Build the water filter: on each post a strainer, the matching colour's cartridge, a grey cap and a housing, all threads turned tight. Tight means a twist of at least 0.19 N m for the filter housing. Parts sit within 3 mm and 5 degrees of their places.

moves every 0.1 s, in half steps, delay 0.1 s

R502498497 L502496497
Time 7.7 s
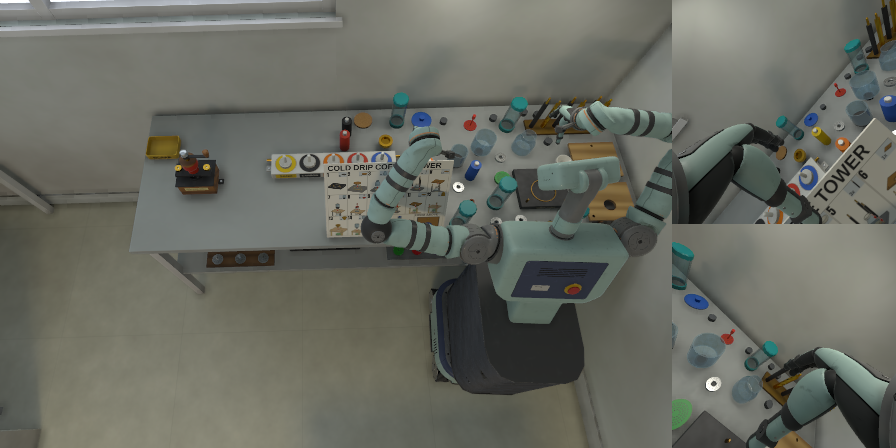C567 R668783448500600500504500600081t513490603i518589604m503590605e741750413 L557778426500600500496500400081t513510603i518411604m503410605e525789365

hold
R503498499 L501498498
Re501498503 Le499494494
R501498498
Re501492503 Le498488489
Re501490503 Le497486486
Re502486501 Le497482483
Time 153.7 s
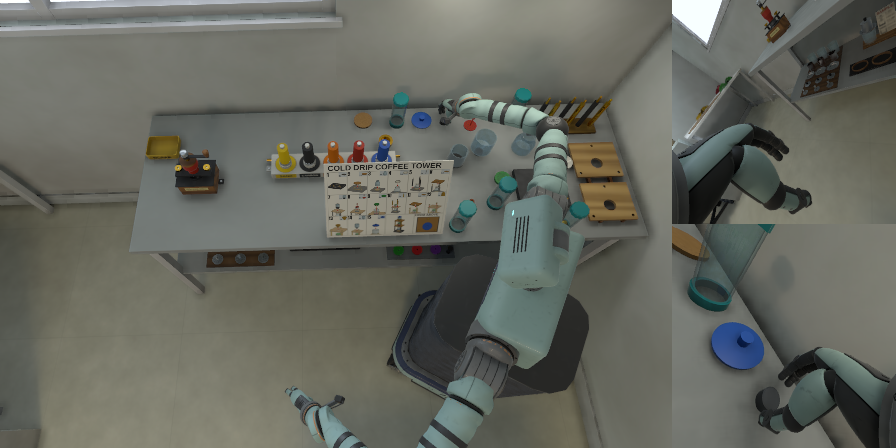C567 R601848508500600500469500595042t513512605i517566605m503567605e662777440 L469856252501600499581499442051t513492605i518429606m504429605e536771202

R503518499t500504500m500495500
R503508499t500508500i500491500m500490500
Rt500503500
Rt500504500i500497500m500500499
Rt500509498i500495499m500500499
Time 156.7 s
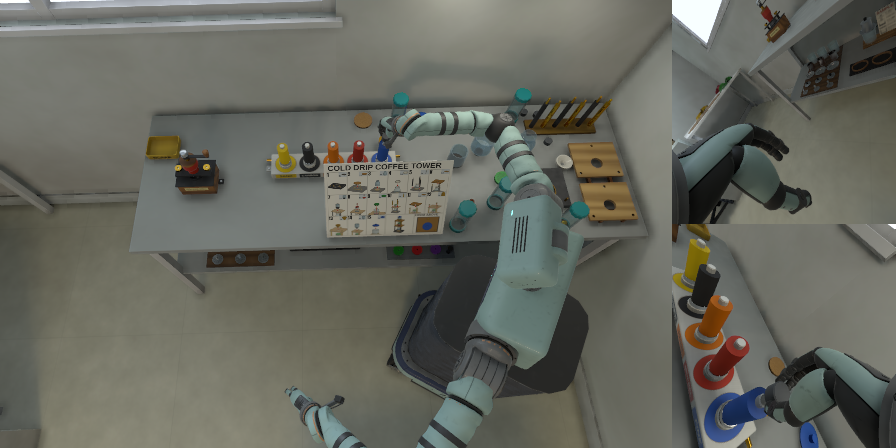C567 R537809458500600500453499588022t513523604i518557605m503558605e623778445 L468856252501600499581499442051t513492605i518429606m504429605e536771202

hold
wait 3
R504498501
hold
R504498501
hold
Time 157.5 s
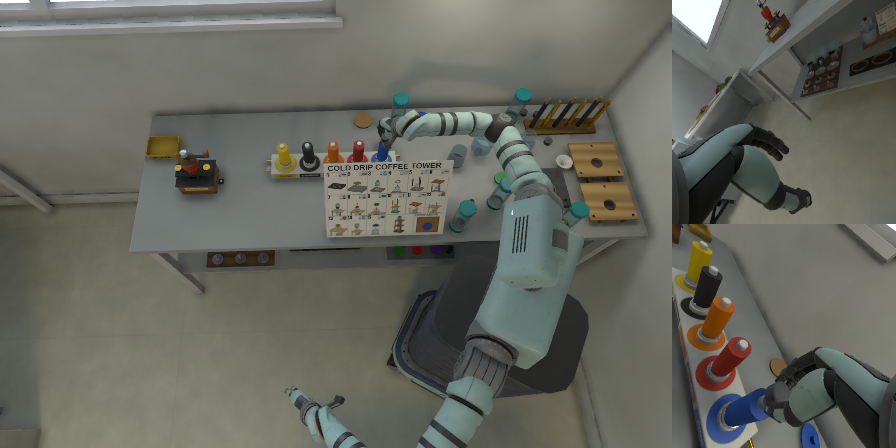C567 R537809458500600500453499588022t513523604i518557605m503558605e622778445 L468856252501600499581499442051t513492605i518429606m504429605e536771202

hold
R502502497
R503508492498500499500
R502510494
R501508498
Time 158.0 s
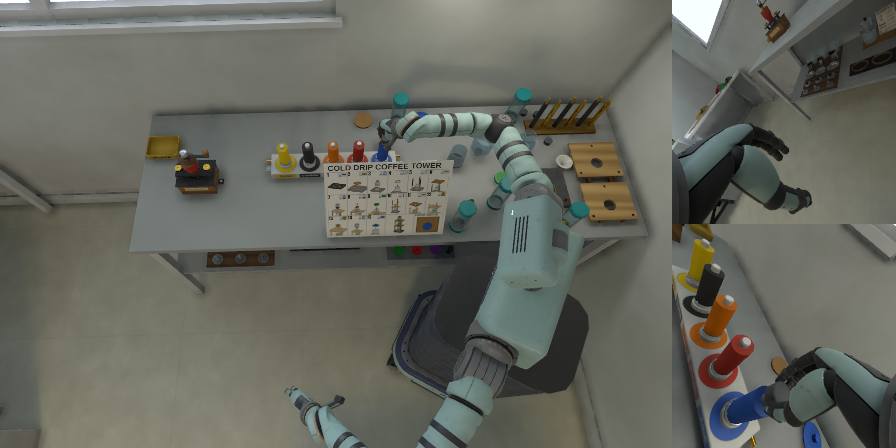C567 R537811457500600500453500588022t513523604i518557605m503558605e622779444 L469856252501600499581499442051t513492605i518429606m504429605e536771202

R503508499
R503508499
R503508499
R503508499
R501506498
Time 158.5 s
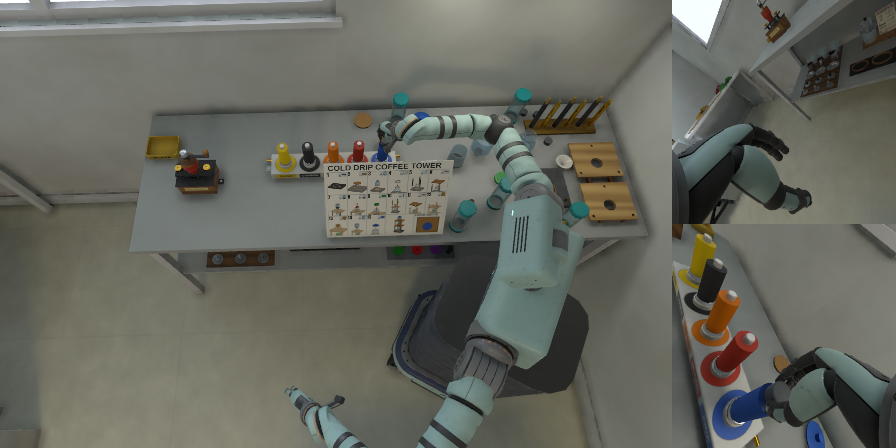C567 R537813457500600500453500588022t513523604i518557605m503558605e623780444 L469856252501600499581499442051t513492605i518429606m504429605e536771202

R501504498500500500500t502510498m501496499
hold
hold
R503500499t501505499i500496499m500498499
R503498499t499500500i500500501m499500500
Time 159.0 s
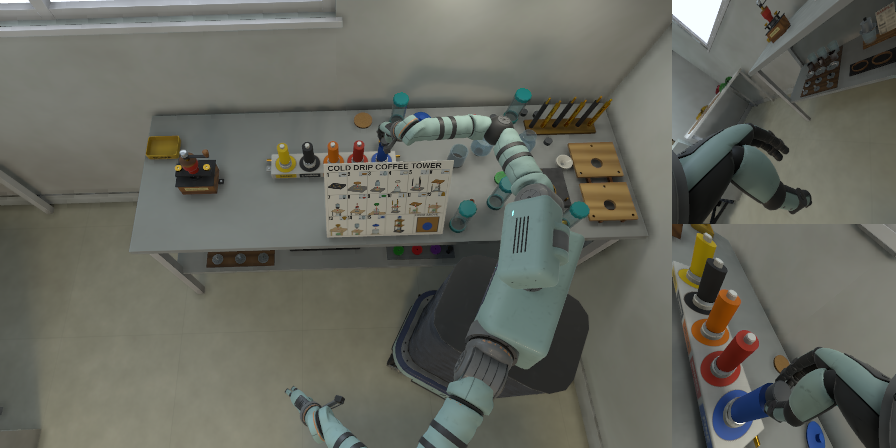C567 R537814457500600500453500588022t513523604i518557605m504557605e622780444 L469856252501600499581499442051t513492605i518429606m504429605e536771202

Rt500499500i500501500m499501500
Rt500499500i500501500m500502500
Rt500498499i500502499m500503500
R502494501t500497500i500503500m500503500
R502480504t500496500i500504500m500503500
R504470505t500502500i500498500m500498500
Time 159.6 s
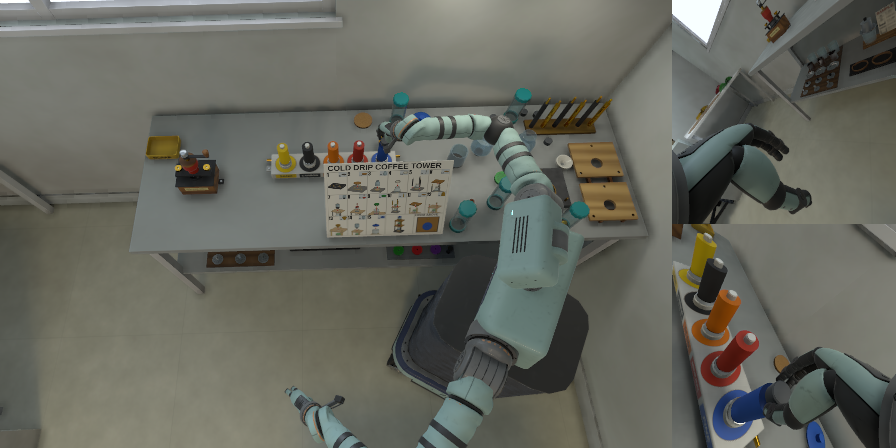C567 R537814457500600500453500588028t513520604i518560605m503561605e622780444 L468856252501600499581499442051t513492605i518429606m504429605e536771202

R502476504t500505500i500495500m500496500
R502486501t500505500m500496501
Rt500504500i500495500m500496500
Rt500503500i500495500m500496500
Rt500503500i500495500m500495500
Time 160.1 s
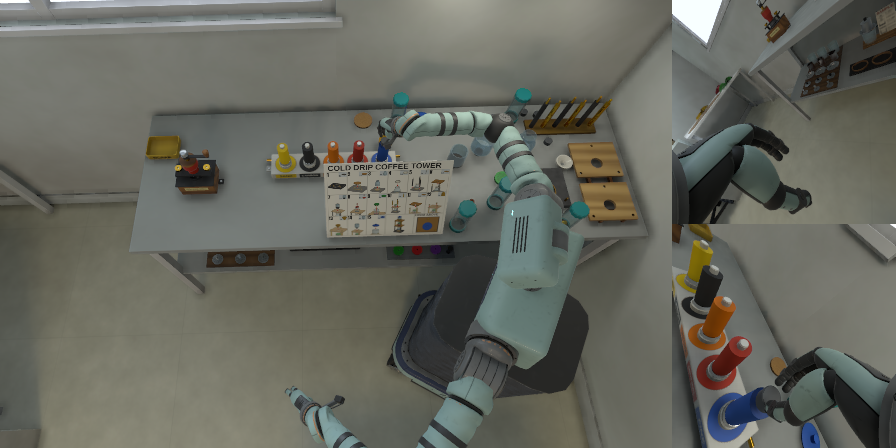C567 R537809458500600500453500588020t513524604i518555605m503557605e622778445 L468856252501600499581499442051t513492605i518429606m504429605e536771202

Rt500503500i500495500m500496500
Rt500503500i500495500m500495500
Rt500503500i500495500m500495500
Rt499504500i500495500m500495500
R503498499i500494500m500495500
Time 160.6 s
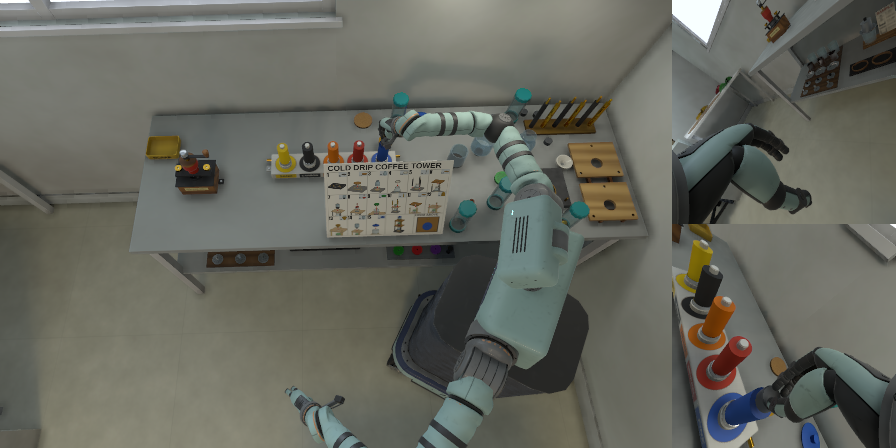C567 R537809458500600500453500588008t513528604i518548606m503550605e622778445 L469856252501600499581499442051t513492605i518429606m504429605e536771202

R503502499t500504500i500494500m500495500
R503506499t500504500m500495500
R503510499t500504500m500496500
R503514499t500504500
R502516501t500503500m500501501
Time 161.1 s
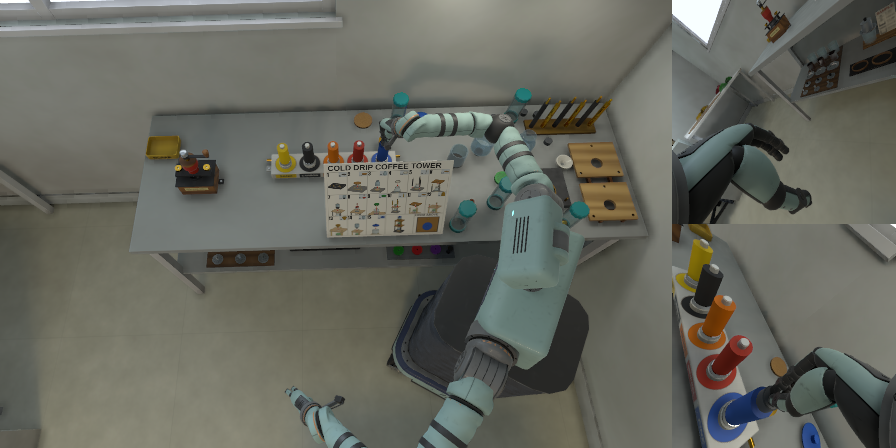C567 R537810458500600500453500588000t513533605i518542605m503542604e622779444 L469856252501600499581499442051t513492605i518429606m504429605e536771202

R502518501t502514494i499490496m501497498
R502518501t504527486i498482491m501492496
R502518501t506535478i496475485m501488493
Ri496477486
R503516502t507530481
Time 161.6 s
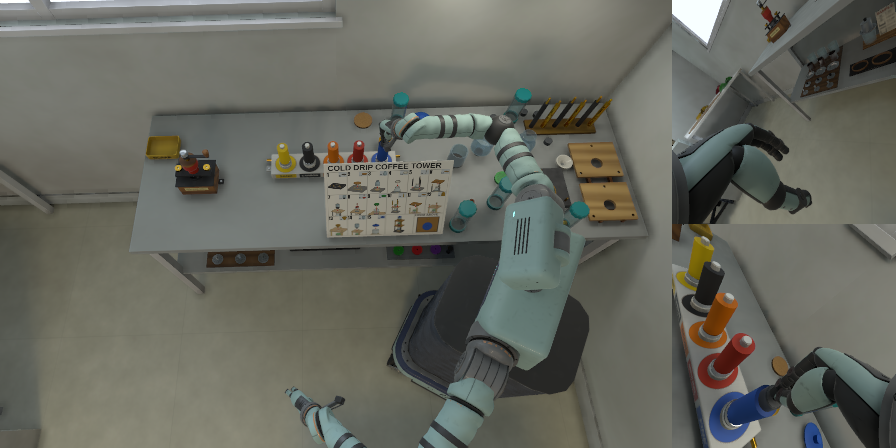C567 R537812458500600500453499588000t511540602i518538604m504540604e622780444 L469856252501600500581499442051t513492605i518429606m504429605e536772202

hold
hold
R503498499t506525484i497483489m501492495
R509480501498502499500t504514493i499492495m501497498
R529468510500510500500t502494501i501508501m500508501
R556468520500522500500t502481503i501518502m500512501
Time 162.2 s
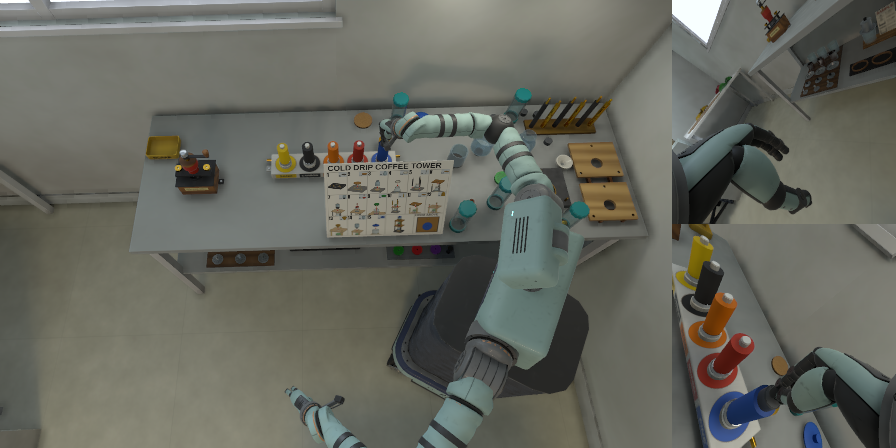C567 R537811458500600500454500589000t511541602i517538604m503541604e623779445 L468856252501600499581499442051t513492605i518429606m504429605e536772202

R585476532500532500500t503476503i501520502m500519501
R604482542500538500500t502475502i500521501m500521501
R611490546500540500500t500479500i500521500m500521500
R611494546498542499500t500480500i500520500m500519500
R612494545499542497500t500482499i500518499m500517499
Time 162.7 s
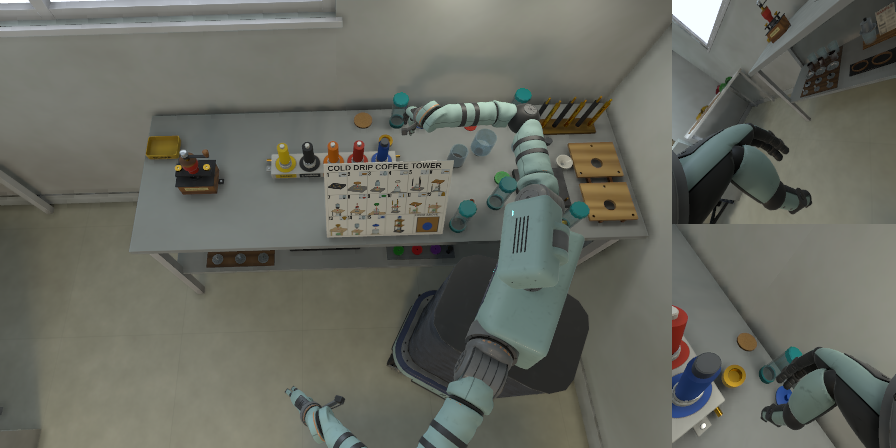C567 R560805468499600500482500598040t513513605i518565606m503566606e640768446 L469856252501600499581499442051t513492605i518429606m504429605e536771202

R612494545499542497500
R614494546500544500500m500506500
R614496546500542500500i500502500
R612496545499542497500t500499500
R611496546499542497500
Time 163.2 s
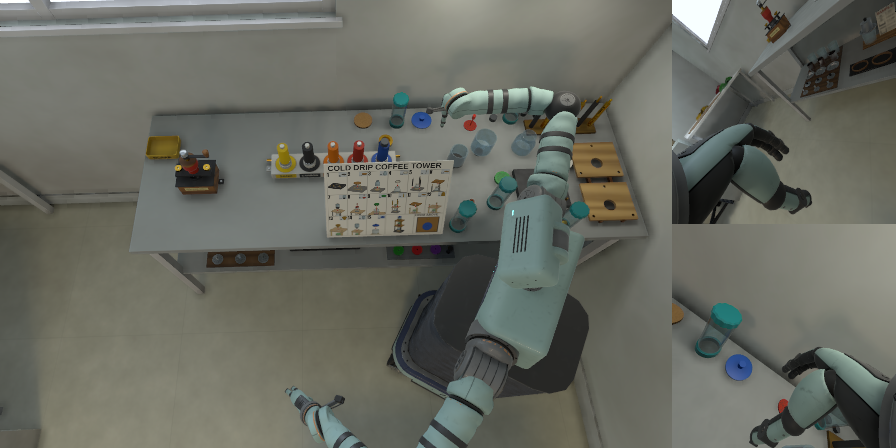C567 R591805480499600500522500597075t513496604i518583605m503583605e658747440 L469856252501600499581499442051t513492605i518429606m504429605e536771202

R611498546500542500500
R610498544500542500500
R610498544501542498500
R612500545501540498500
R612502545501540498500
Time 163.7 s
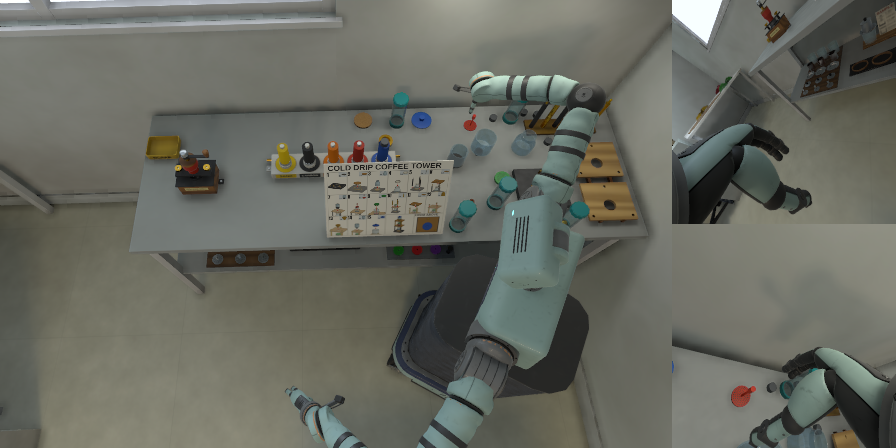C567 R621805493499600500559500580075t512495604i518583605m503584605e662730432 L469856252501600499581499442051t513492605i518429606m504429605e536772202

R610502544500542500500
R612504545498542499500
R610506544499540497500
R601510540501538498500
R588514534501534498500
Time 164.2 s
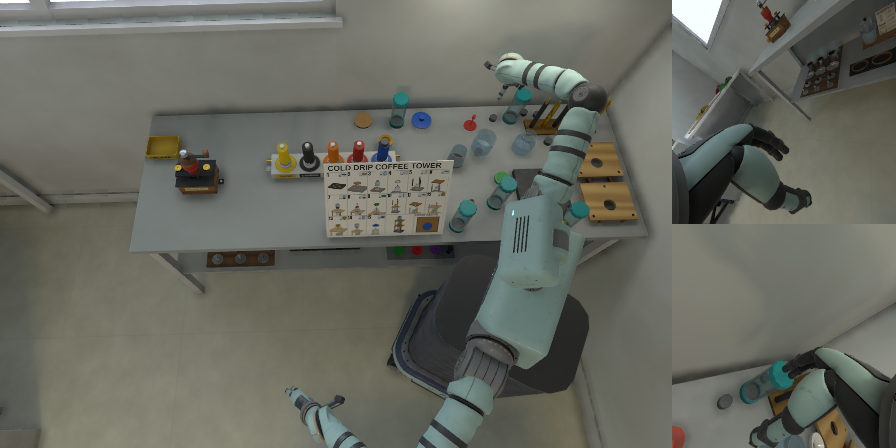C567 R652806505499600500586501551075t512495604i518583605m503584605e662731432 L469856252501600499581499442051t513492605i518429606m504429605e536772202

R566520524499526497500
R545522515499518497500
R522514507
R506504502500502500500
hold
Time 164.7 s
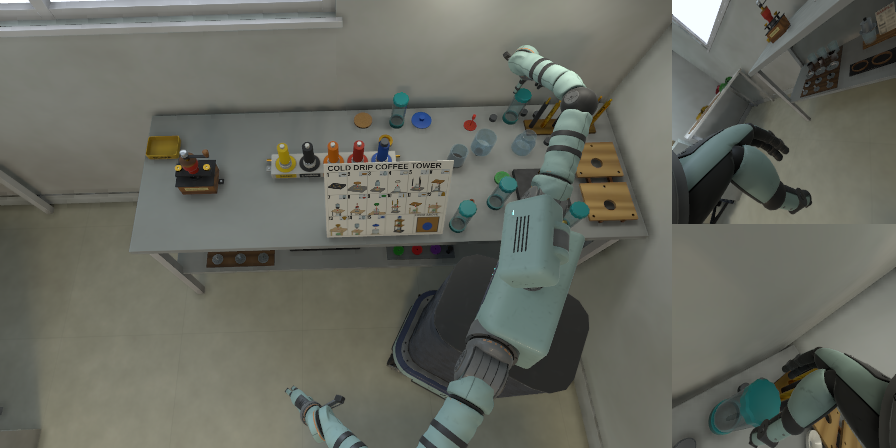C567 R668810512500600500595500531075t512495604i518583605m503584605e663740436 L469856252501600499581499442051t513492605i518429606m504429605e536772202

R501496496
hold
hold
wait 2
R499498497
hold
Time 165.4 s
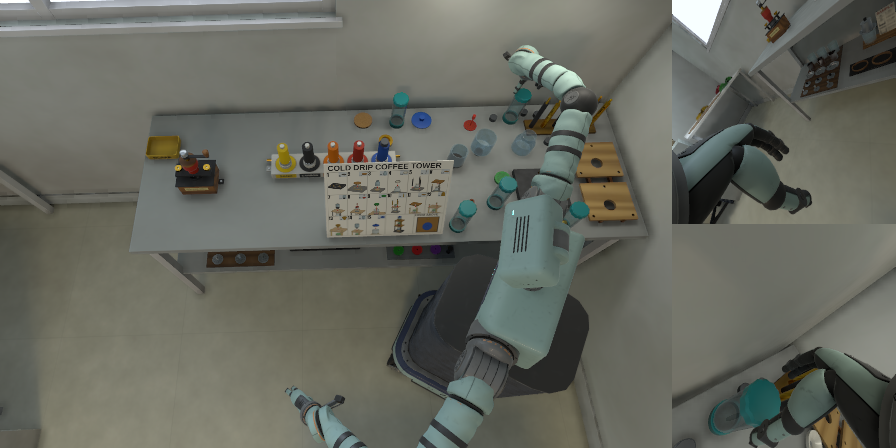C567 R668810512500600500595500531075t512495604i518583605m503584605e663740436 L469856252501600499581499442051t513492605i518429606m504429605e536772202

R499496497
hold
hold
hold
R502514501
R502532501t500504500i500497500m500498500
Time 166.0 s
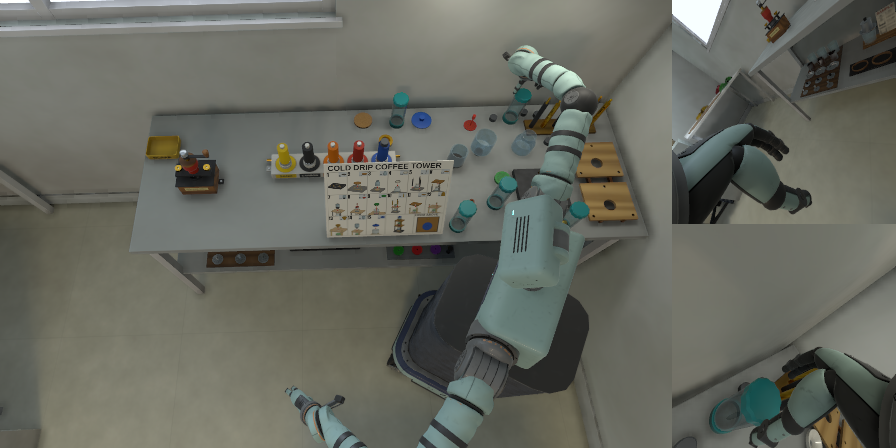C567 R668810512500600500595500531075t512495604i518583605m503584605e663740436 L469856252501600499581499442051t513492605i518429606m504429605e536772202

R501536498t500504501i500498501m500499500
R501528498t500508501i500496501m500498500
R501518498t500504500i500496500m500496500
R501506498t500508500i500491500m500490500
R501500498t500508499i500492499m500488500
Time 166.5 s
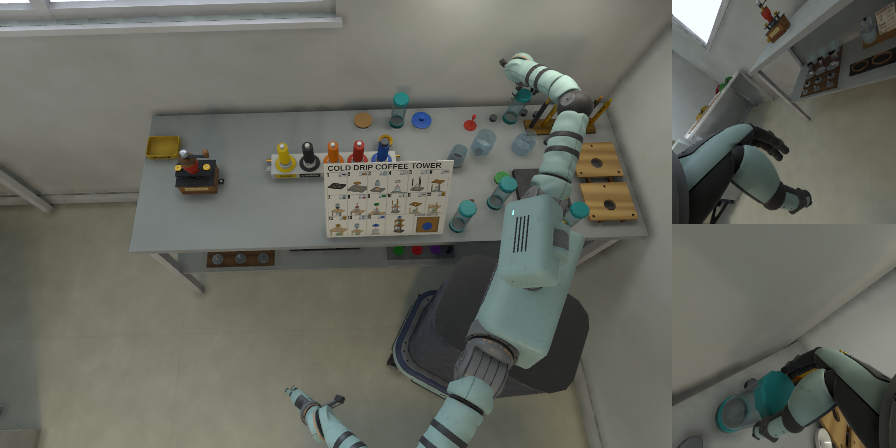C567 R668819512500600500595500531065t513502605i518579606m503581605e663745438 L469856252501600499581499442051t513492605i518429606m504429605e536772202

Rt500503500i500492500m500490500
R501498498t500499500i500502500m500500499
Rt500506500i500501500m500500499
Rt501514500i500497500m500499500
R501494498t501516499i500492500m500496500
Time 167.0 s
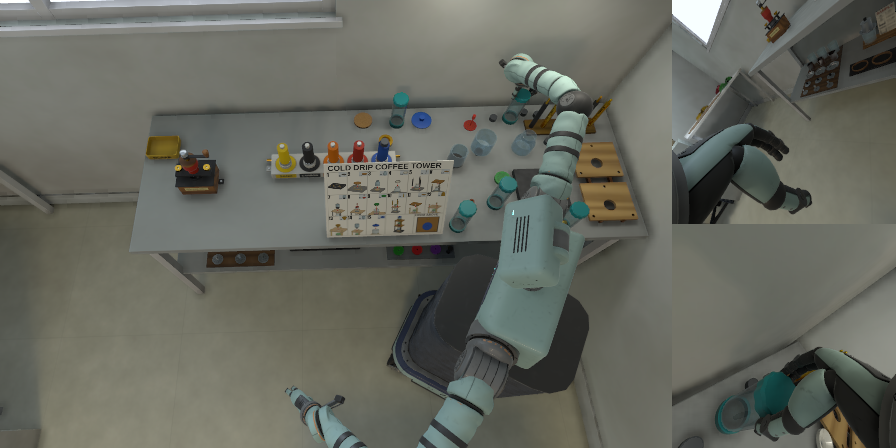C567 R668819512500600500595500531056t513505605i518574606m503574605e663746438 L469856252501600499581499442051t513492605i518429606m504429605e536772202

R502482497m500494500
R501464498500498500500i499490499m500492499
R497444498501486498500
R491428496502472501500t500514498
R476410496500460500500
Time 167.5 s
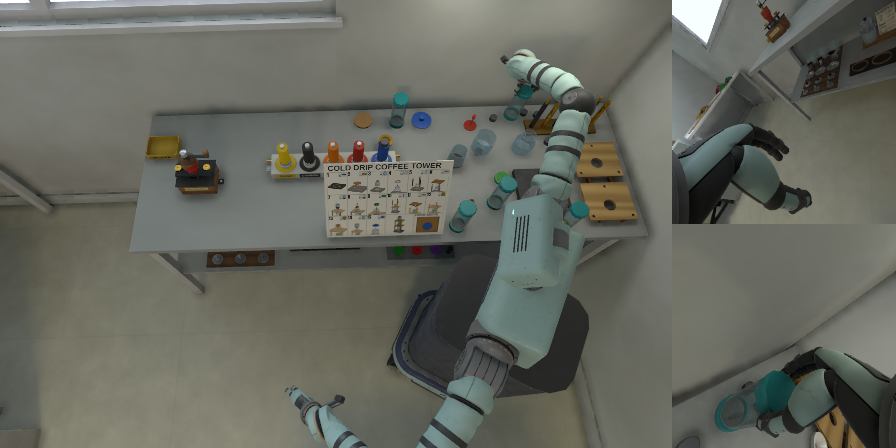C567 R667813512501600500593500536053t513508605i518573605m503573605e663740436 L469856252501600499581499442051t513492605i518429606m504429605e536772202

R456398498500452500500
R436404496500448500500
R421416493500448500500
R410430491499448502500e509480479
R402440489499448502500
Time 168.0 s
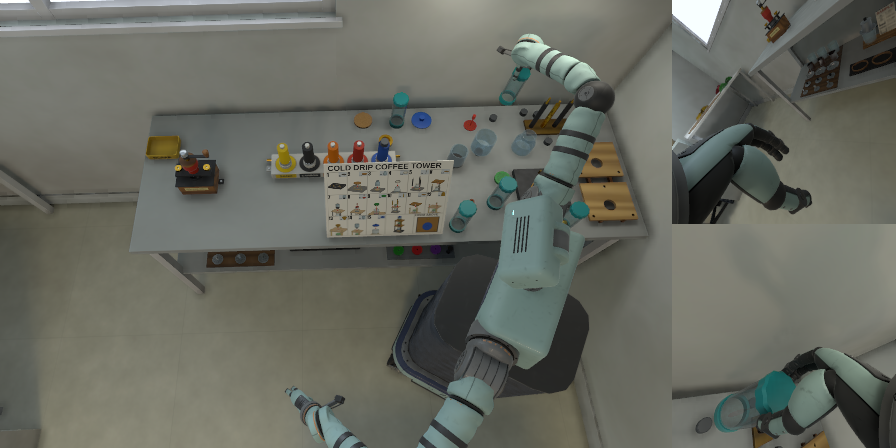C567 R655790512501600500572499569053t513507604i517572605m503573605e662723427 L469856252501600499581499442051t513492605i518429606m504429605e536772202

R397450485499448502500
R395456481499448502500
R393464478501448503500
R391470474501446503500
R391474469499446502500
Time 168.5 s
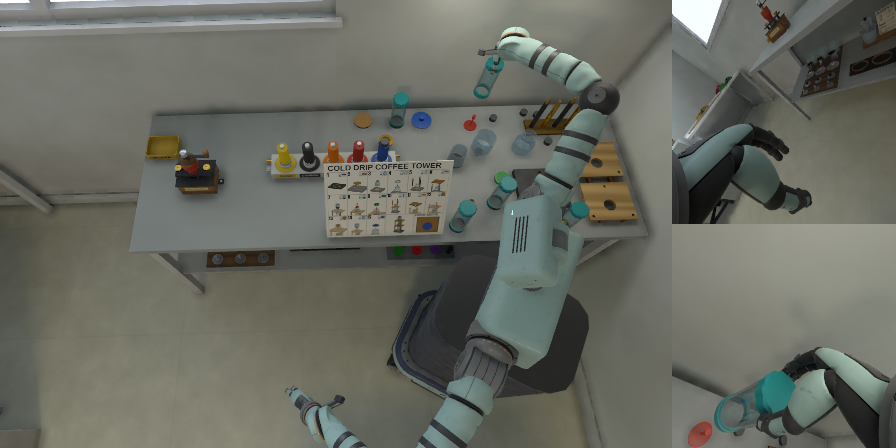C567 R624775507501600500525499597053t513507604i517572605m503573605e664722425 L469856252501600499581499442051t513492605i518429606m504429605e536771202

R392480465499448502500t499515499i500492500m501494499
R392484460499448502500
R394486457499448502500
R396488451499448502500
R398492448499448502500e462590551
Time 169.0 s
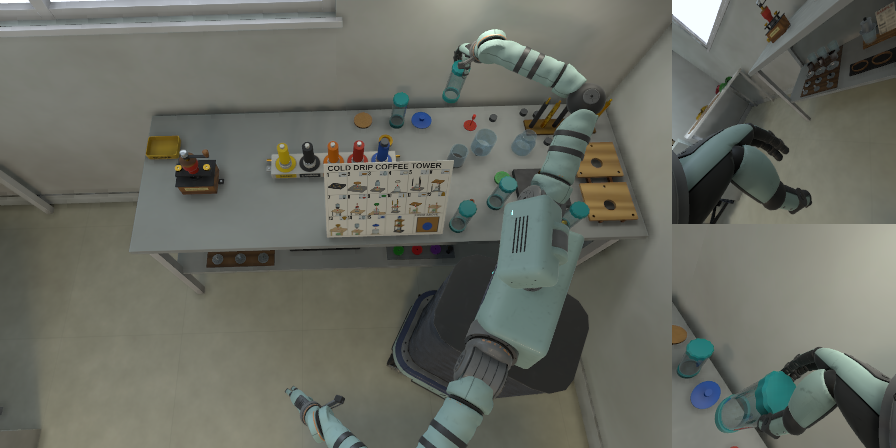C567 R596770498501600500479500598053t512507604i518572605m503573605e661733433 L469856252501600499581499442051t513492605i518429606m504429605e536771202

R400494444498448503500e450582544
R400494437499446502500e438572536
R404496435499448502500
R408498432499448502500
R410500429499448502500
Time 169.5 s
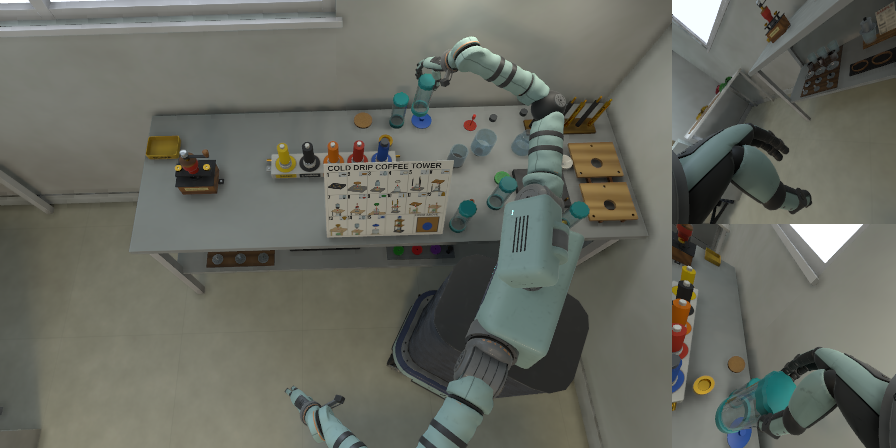C567 R565769481500600500430500572053t512507604i518572605m503573605e647754445 L469856252501600499581499442051t513492605i518429606m504429605e536771202

R414502427499448502500
R425506429500452500500
R436510437499458502500t502515499
R452516452499466502500
R470518469501476503500
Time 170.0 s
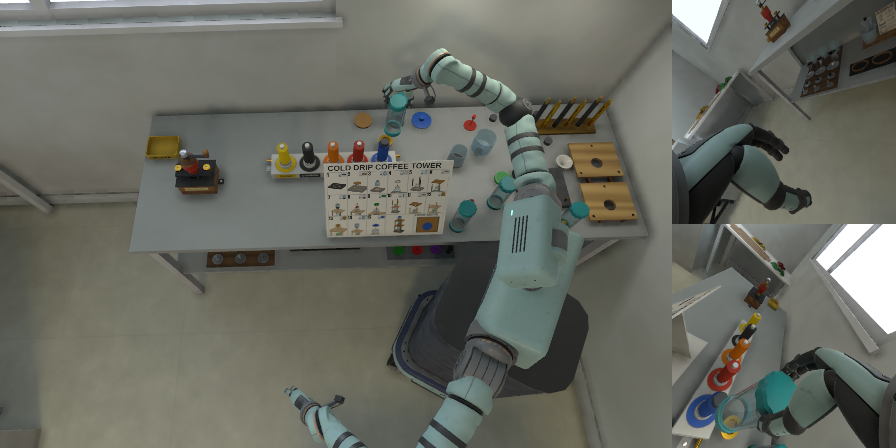C567 R542771462501600500405501532053t512507604i518572605m503573605e628762447 L468856252501600499581499442051t513492605i518429606m504429605e536771202

R487510484499488502500
hold
hold
hold
hold
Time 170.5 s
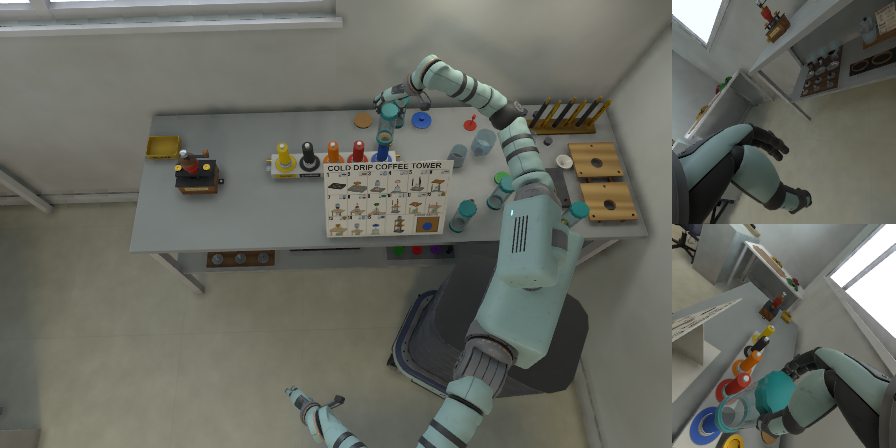C567 R537774458500600500402500521053t513507605i518573605m503573605e624765446 L469856252501600499581499442051t513492605i518429606m504429605e536771202

hold
R504498501
hold
hold
hold
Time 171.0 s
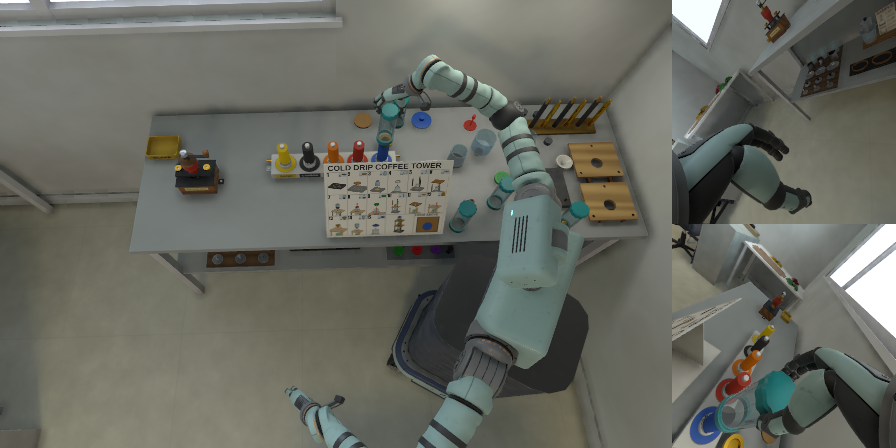C567 R537774458500600499402500521053t513507605i518573605m503573605e624765446 L469856252501600499581499442051t513492605i518429606m504429605e536771202

R504508498503500499500
R505522496506500499500
R505540496
R504556498
R503562499
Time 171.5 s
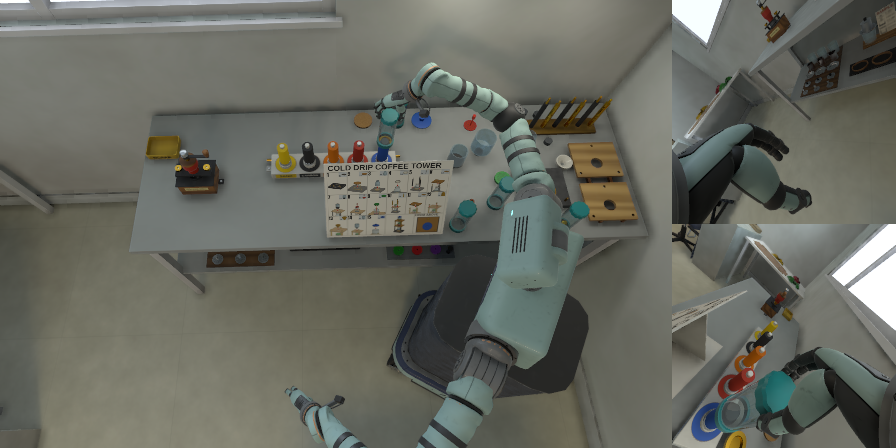C567 R538780458501600502402500521053t513507605i518573605m503573605e626768446 L469856252501600499581499442051t513492605i518429606m504429605e536771202

R502564501e508544496
R502564501
R503560499
R504552498
R503544499
